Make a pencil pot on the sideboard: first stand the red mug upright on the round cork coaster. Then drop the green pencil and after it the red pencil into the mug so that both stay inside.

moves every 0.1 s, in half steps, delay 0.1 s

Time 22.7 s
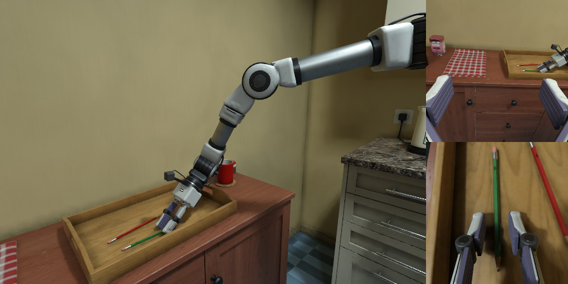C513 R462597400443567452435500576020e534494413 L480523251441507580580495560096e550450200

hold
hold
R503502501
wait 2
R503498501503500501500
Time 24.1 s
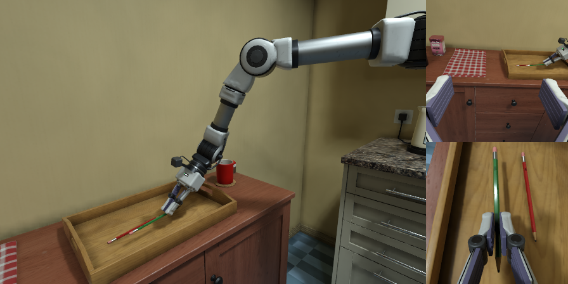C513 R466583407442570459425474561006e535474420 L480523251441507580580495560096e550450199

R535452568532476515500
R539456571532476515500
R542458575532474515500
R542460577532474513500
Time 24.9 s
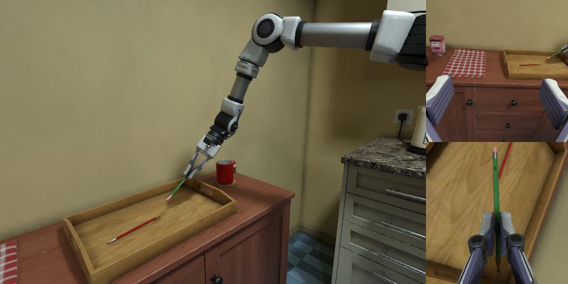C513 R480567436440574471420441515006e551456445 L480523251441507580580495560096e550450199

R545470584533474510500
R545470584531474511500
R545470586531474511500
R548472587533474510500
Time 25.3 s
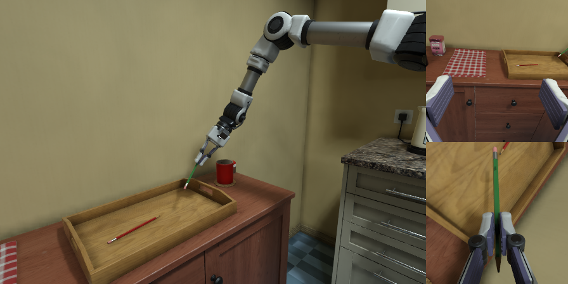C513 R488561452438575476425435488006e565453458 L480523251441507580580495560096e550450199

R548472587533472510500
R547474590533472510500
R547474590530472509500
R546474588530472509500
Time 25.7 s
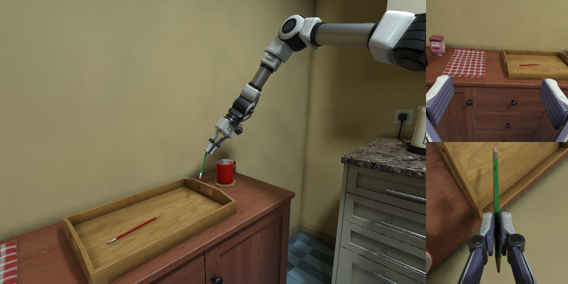C513 R497555470437575480435435460006e582453469 L480523251441507580580495560096e550450200

R549474589530472509500
R549476589530472509500
R549476589530472509500
R548474587531472511500
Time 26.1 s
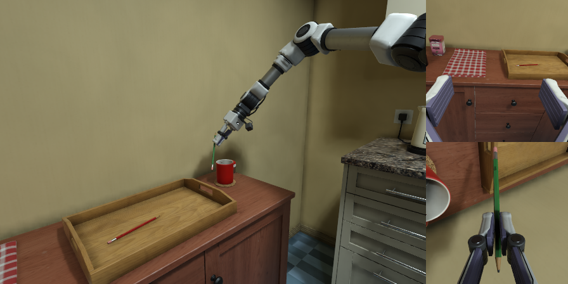C513 R506551487436575482450442436006e597458476 L480523251441507580580495560096e550450200

R547474585530474509500
R544478576526476508500
R537482561521480508500
R527486542516486505500
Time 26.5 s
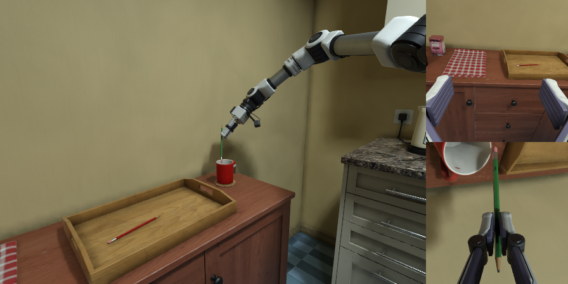C513 R514547503434573484466452419006e608463480 L480523251441507580580495560096e550450200

R517490526511490503500
hold
hold
R503494497
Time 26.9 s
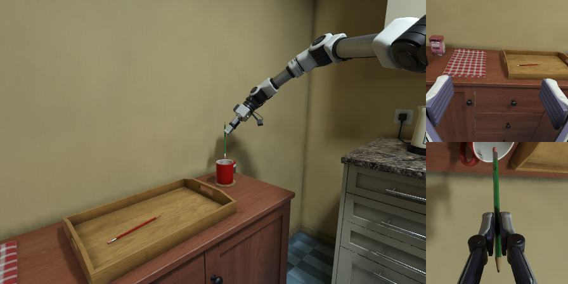C513 R516546509433573485472457414006e609464480 L480523251441507580580495560096e550450200

hold
hold
R504502494501500502500
R504512492
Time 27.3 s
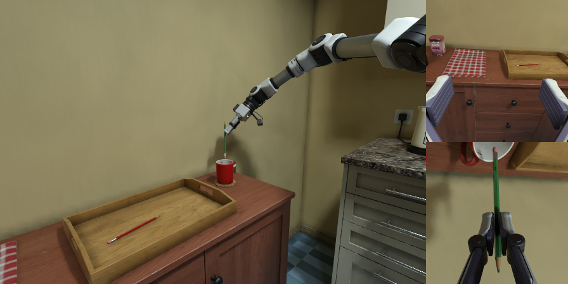C513 R516546509433573485472457414006e609464480 L480523251441507580580495560096e550450200

R503526489
R503540484
R502556480
R503568476
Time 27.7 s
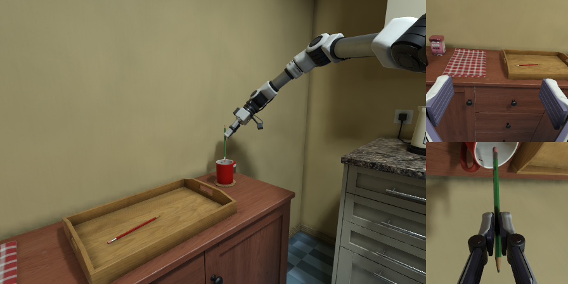C513 R516553506433573485472457414006e603465479 L480523251440507580580495560096e550450200

R501568477
R501562478
R501546485
R503530489
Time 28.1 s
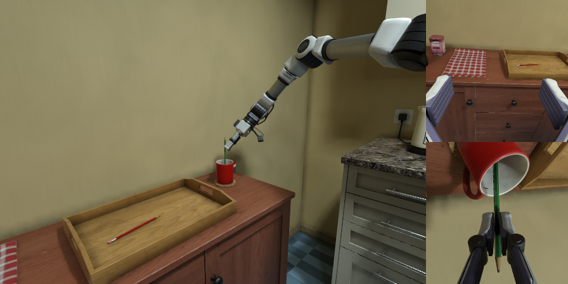C513 R516566502433573485472457414006e592468477 L480523251441507580580495560096e550450200

R502514493
R503506495
hold
R503498497
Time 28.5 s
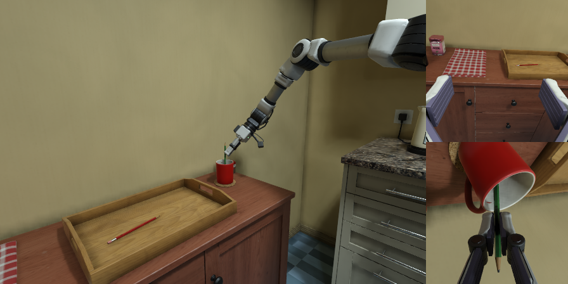C513 R516570501433573485472457414006e590469476 L480523251441507580580495560096e550450200

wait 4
R501498497
R501496496
hold
hold
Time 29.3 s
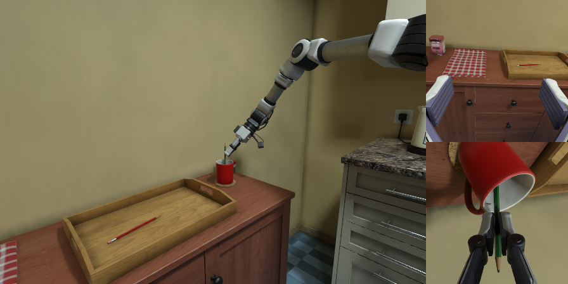C513 R516570501433573485472457414006e590469476 L480523251441507580580495560096e550450200

R503496497
hold
hold
R502496499500500500524
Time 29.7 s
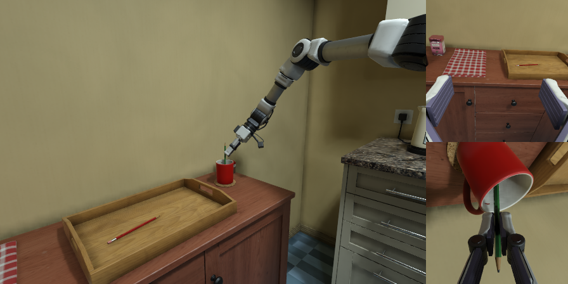C513 R516570501433573485472457414006e590469476 L480523251441507580580495560096e550450200

hold
hold
hold
hold
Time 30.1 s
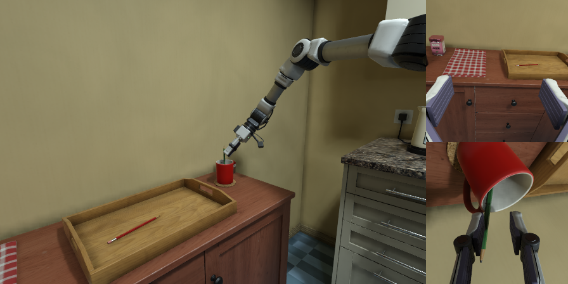C513 R516569501433573485472457414030e590469476 L480523251441507580580495560096e550450200

hold
R506492498497502499500
R509484497493506498500
R512470492489512497500
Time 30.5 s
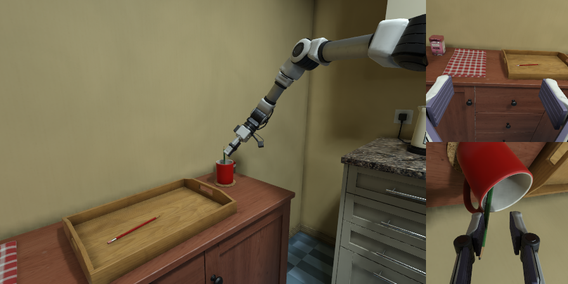C513 R516568501433573485471456415030e592468476 L480523251441507580580495560096e550450200

R511462482484516495500
R495464460479520492500
R477472442472524492500
R461484433470528491500
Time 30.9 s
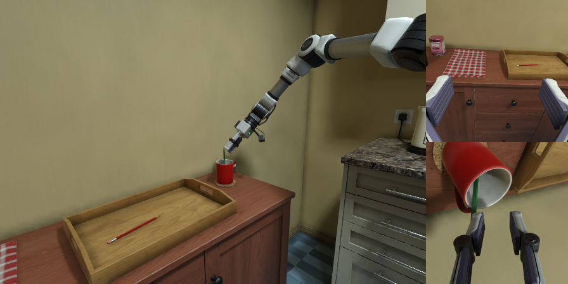C513 R515563494434574484458446427030e598464478 L480523251441507580580495560096e550450200

R454494431470528491500
R451500430469528489500
R455504433470528491500
R453506435470528491500
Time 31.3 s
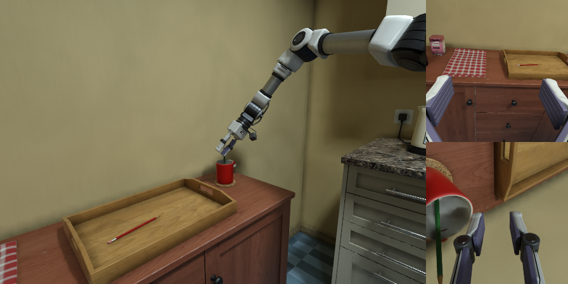C513 R505563481436575481441437450030e586460473 L480523251441507580580495560096e550450200

R453508435470528491500
R451510436470528491500
R451510436470528491500
R449512437470528491500
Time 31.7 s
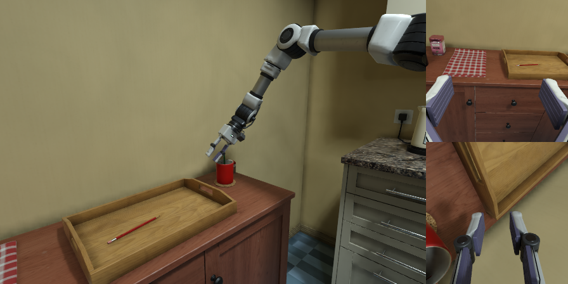C513 R495565468437575478429433476030e571459464 L480523251440507580580495560096e550450200

R450512439470528491500
R452514438470528491500
R452514438470528493500
R450514439470528493500
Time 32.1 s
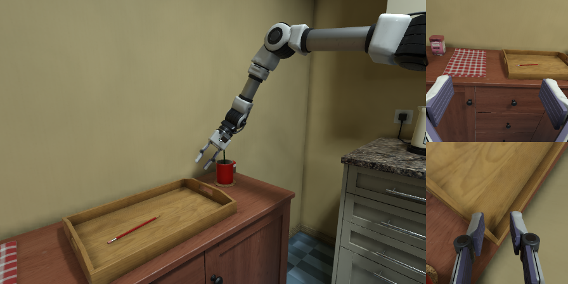C513 R485568456438574475423436504030e558461454 L480523251440507580580495560096e550450199

R451516441470528491500
R451516441470528491500
R450516439470528491500
R450516439470528491500
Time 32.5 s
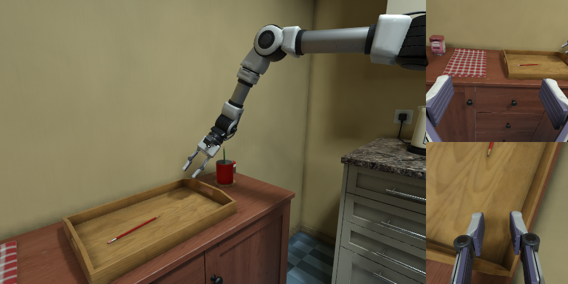C513 R475572444437573472422445532030e547465443 L480523251440507580580495560096e550450199

R451518441470528491500
R451518442470528493500
R451518442470528493500
R451520441470528491500
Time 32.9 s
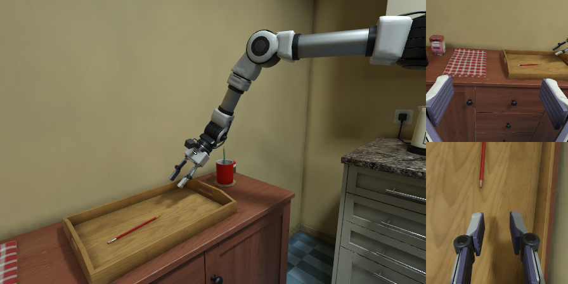C513 R464576432436570469428460556030e540472432 L480523251441507580580495560096e550450199

R451522441470528491500
R451524442470530491500
R452524444470530493500
R453528446470530491500
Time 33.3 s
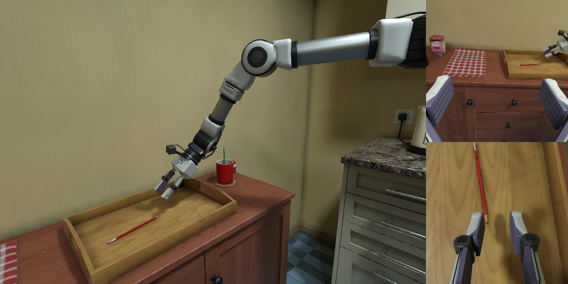C513 R454581420435568467439478576030e535481421 L480523251441507580580495560096e550450199

R456530449472528492500
R465532459475524494500
R475532468479520494500
R489524485486514496500
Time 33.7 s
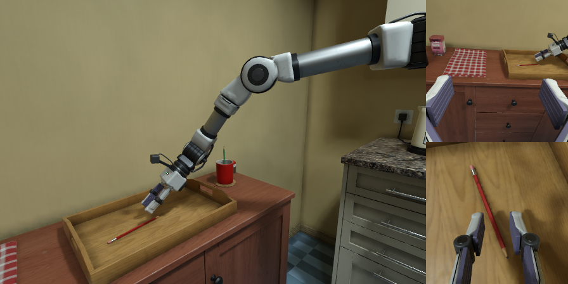C513 R446588410433566466452497588030e534493414 L480523251441507580580495560096e550450199

R497516497493508498500
R501506502496504501500
hold
hold
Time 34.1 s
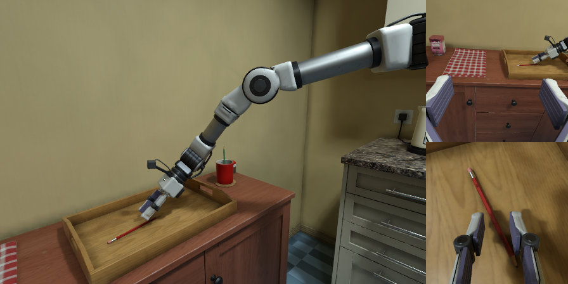C513 R445590410432566466456500590030e535497413 L480523251441507580580495560096e550450199

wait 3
R507498502
R508498504
hold
hold
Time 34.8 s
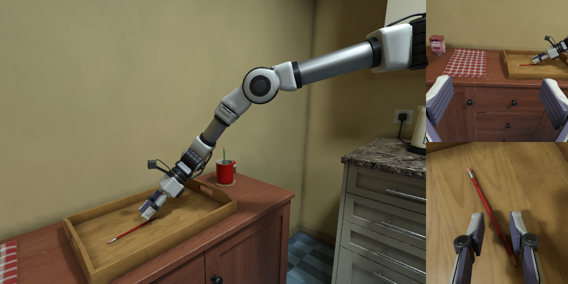C513 R445591410432565466456500590030e535497413 L480523251441507580580495560096e550450199

hold
R504502501
R504508501
R503518501
R505524503
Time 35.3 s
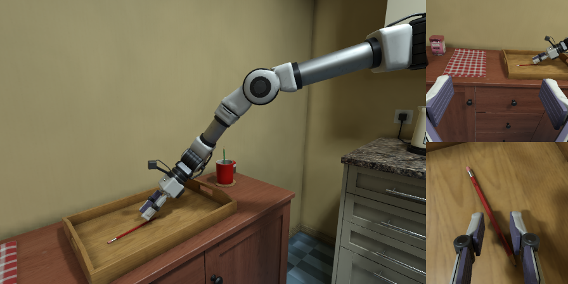C513 R445592410432565466456500590030e535500413 L480523251441507580580495560096e550450199

R505524503
R504518501
R504510501
R504504501
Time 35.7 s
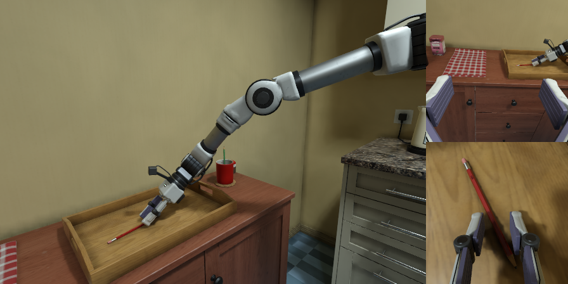C513 R445597410432565466456500590030e537506412 L480523251441507580580495560096e550450199

R506500500
hold
hold
R506498500500500500490
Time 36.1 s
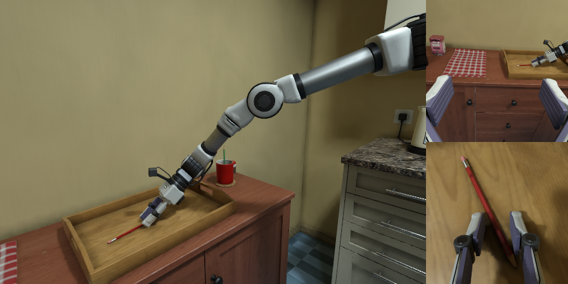C513 R445597411432565466456500590030e537507412 L480523251441507580580495560096e550450199

R506498500500500500490
R506498500500500500490
R504500501500500500479
hold
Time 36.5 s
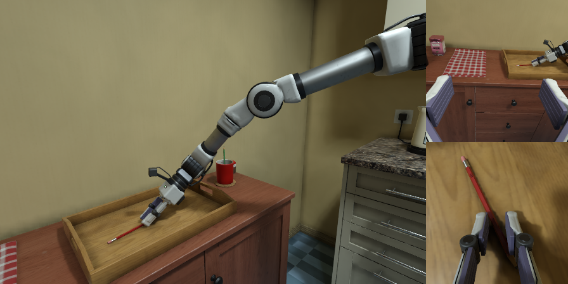C513 R445597410432565466456500590017e537507412 L480523251441507580580495560096e550450199

hold
hold
hold
R506498498502500499500
R506490498504498499500
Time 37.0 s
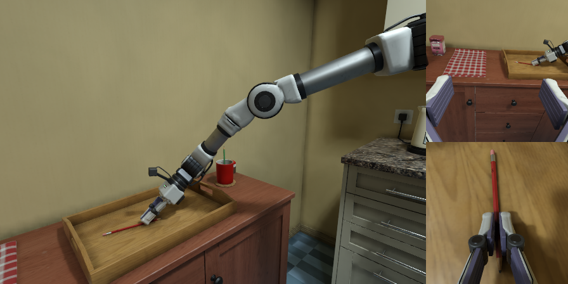C513 R445597411432565466456500590005e537507412 L480523251441507580580495560096e550450199

R506476500507496496500
R507456502513492494500
R509432503520488491500
R512410504528482489500
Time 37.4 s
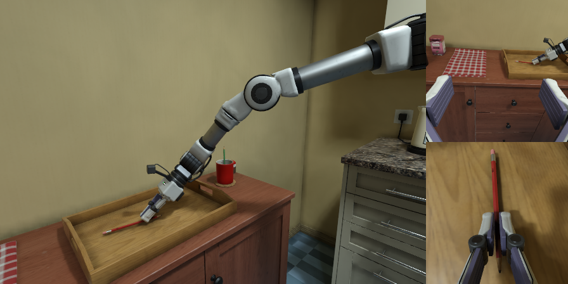C513 R445592411435569469452495588005e534495412 L480523251441507580580495560096e550450199

R516396509533480485500
R522394516535478484500
R529396524535478484500
R533400531533478485500
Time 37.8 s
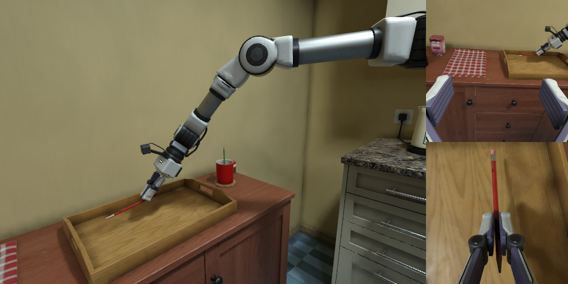C513 R448572413445580477440481578005e533469413 L480523251441507580580495560096e550450199

R539406540533480485500
R546412548535480484500
R552420556535480484500
R559428563535480484500
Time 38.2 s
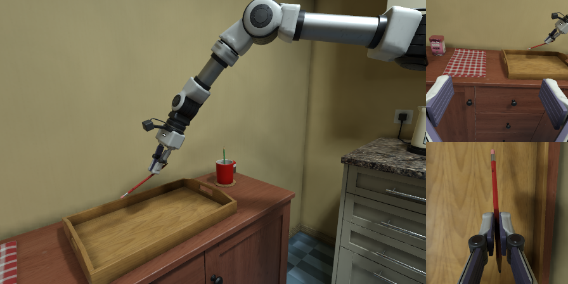C513 R455554421455589490428471563005e537450415 L480523251441507580580495560096e550450199

R564438572535480484500
R568448577537480484500
R569458580537480484500
R572466584537480484500
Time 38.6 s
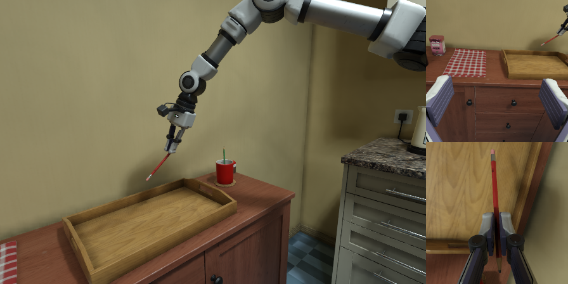C513 R467543434465593505417466544005e545437422 L480523251441507580580495560096e550450199

R573476585537480484500
R575482585537480484500
R575488585535480484500
R577490586537480484500
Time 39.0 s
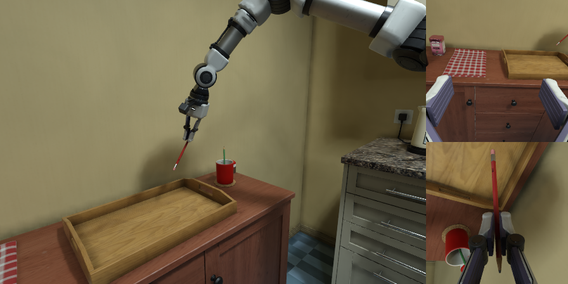C513 R480539450472593523409467524005e552431430 L480523251441507580580495560096e550450199

R577492586537480485500
R575492587537480485500
R575496587537480485500
R575498585537482484500
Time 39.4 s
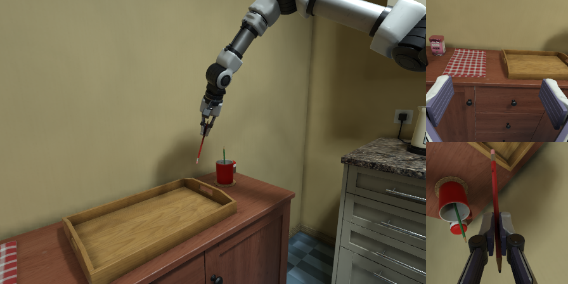C513 R495537467476588540404473503005e562430442 L480523251441507580580495560096e550450199

R574502583535482486500
R571508580535482486500
R561516570532482487500
R547520554526486489500
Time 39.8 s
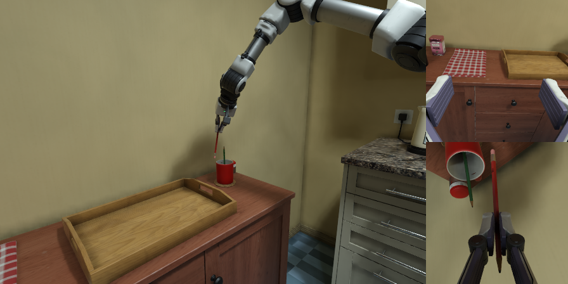C513 R508538483477579557403483484005e571434454 L480523251441507580580495560096e550450199

R530522532518492492500
R516518516511496496500
R506510504506498498500
R504502501
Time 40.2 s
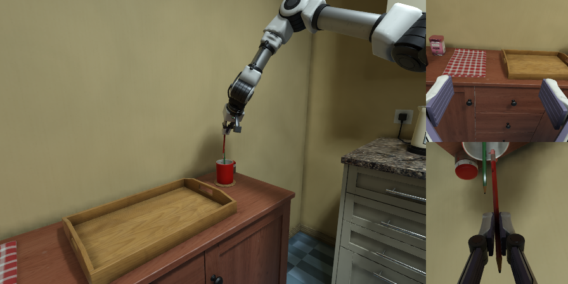C513 R513543489477574564403489477005e572439457 L480523251441507580580495560096e550450200

hold
hold
hold
hold
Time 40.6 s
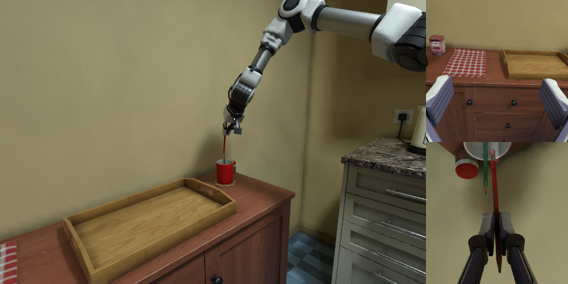C513 R513543489477573564403490477005e572439457 L480523251441507580580495560096e550450200

R502500499
R499500498
hold
hold
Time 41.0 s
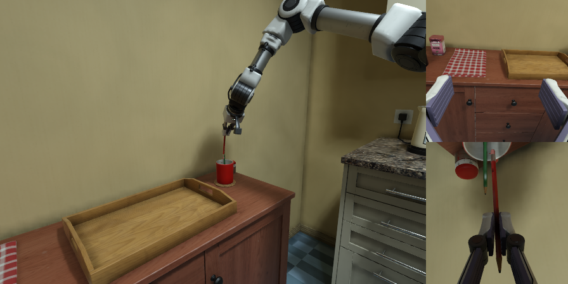C513 R513543489477573564403490477005e571439457 L480523251441507580580495560096e550450200

hold
R502510499
R500524500
R498546501
R494562502
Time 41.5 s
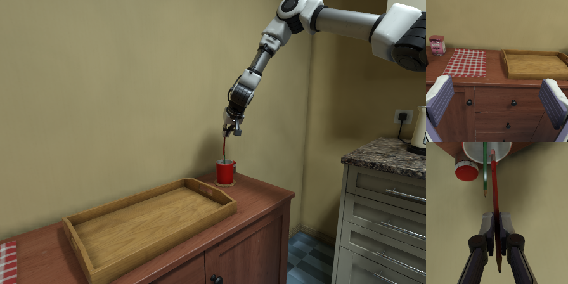C513 R512546489477573564403490477005e568441455 L480523251441507580580495560096e550450200

R494576502
R494578500
R498566501
R500548500
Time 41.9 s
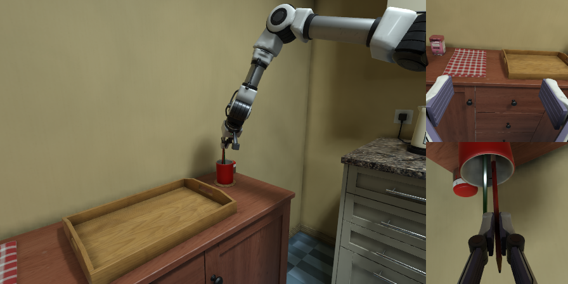C513 R511561489478573564403490477005e558452451 L480523251441507580580495560096e550450200

R500530500
R500516500
R502506499
hold
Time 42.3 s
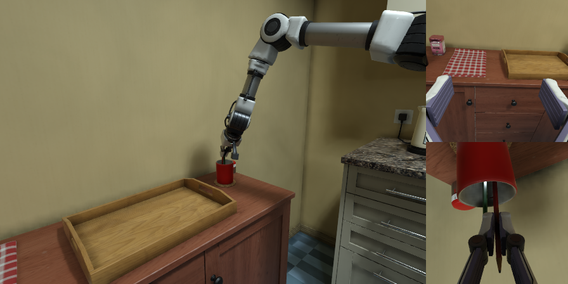C513 R510567489477573564403490477005e555455450 L480523251441507580580495560096e550450199

hold
R502500499500500500524
hold
hold
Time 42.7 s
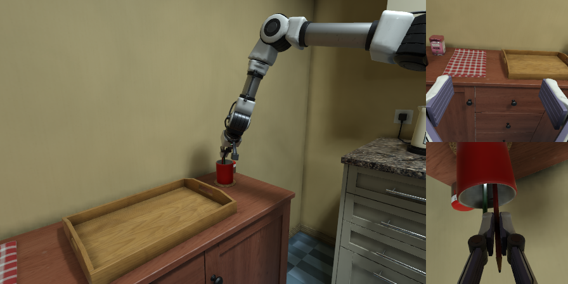C513 R510568489477573564403490477021e555456450 L480523251441507580580495560096e550450199

hold
hold
hold
R506486492500500500515
R509468482
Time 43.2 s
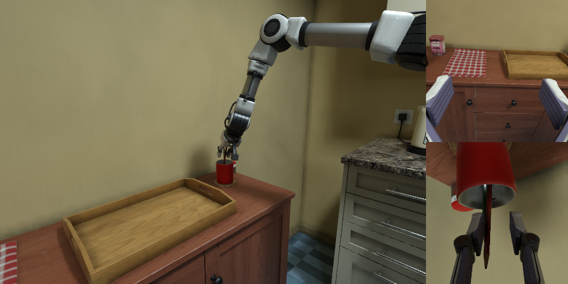C513 R510567489477573564403490477030e555455450 L480523251441507580580495560096e550450199

R515442468
R519420456
R522404446
R523396442
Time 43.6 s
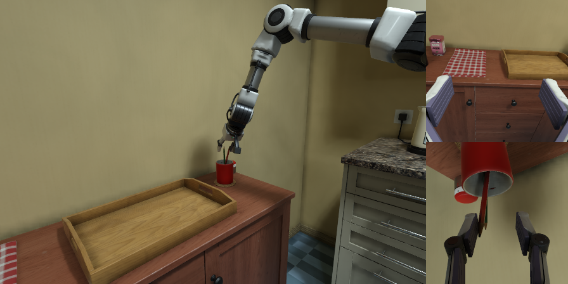C513 R513555482477573564403490477045e562442451 L480523251441507580580495560096e550450199

R523398442
R520404447
R516428461
R511452475
